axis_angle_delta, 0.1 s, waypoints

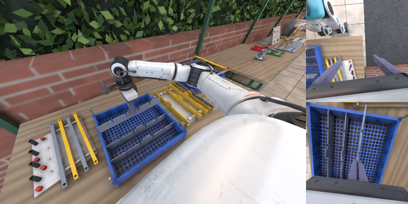R 494 -192 129, 0 -4 -100, 100 -8 0, 3. L 351 370 298, 0 0 -100, 0 100 0, 128. Base. Head -38 44. Camera 134 -51 559, 56 -45 -70, -62 -78 0

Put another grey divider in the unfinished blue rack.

right position: 0.1 0.0 -1.3; rotation: 0.36 -0.36 -0.86 0.4; gripper: 0.0
left position: 0.0 0.0 0.0
base: 0.0 0.0 0.0
